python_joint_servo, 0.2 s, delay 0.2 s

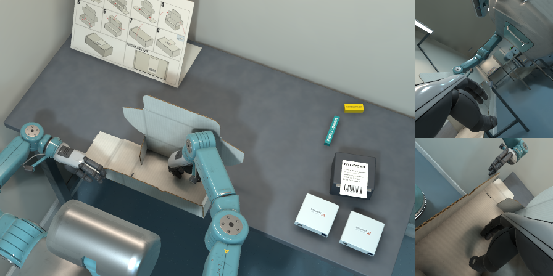R joints 88 -13 -82 37 86 -70 -49, 562 95 827, 9 -28 -96, -8 96 -28, 50, tips 15 14 124, 21 79 125, 4 80 125. L joints 15 60 -8 82 136 -84 -93, 407 332 839, 5 -62 -78, -14 77 -62, 40, tips 15 -19 125, 21 -74 125, 4 -74 125. Torso joints 231. Base. Camera -143 -414 2454, 44 28 -85, 51 -86 -1
right.servo_j([1.538, -0.234, -1.426, 0.640, 1.509, -1.223, -0.863])
right.gripper.move(0.050)
right.move_thumb(0.015, 0.014, 0.124)
right.move_index(0.021, 0.079, 0.125)
right.move_middle(0.004, 0.080, 0.125)
left.servo_j([0.255, 1.043, -0.144, 1.439, 2.381, -1.459, -1.623])
left.gripper.move(0.040)
left.move_thumb(0.015, -0.019, 0.125)
left.move_index(0.021, -0.074, 0.125)
left.move_middle(0.004, -0.074, 0.125)
torso.move(0.231)
base.move(0.000, 0.000, 0.000)

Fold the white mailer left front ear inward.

right.servo_j([1.524, -0.263, -1.446, 0.584, 1.492, -1.216, -0.878])
right.gripper.move(0.060)
right.move_index(0.020, 0.099, 0.125)
left.servo_j([0.271, 1.027, -0.152, 1.451, 2.354, -1.466, -1.662])
left.move_thumb(0.015, -0.019, 0.124)
torso.move(0.230)
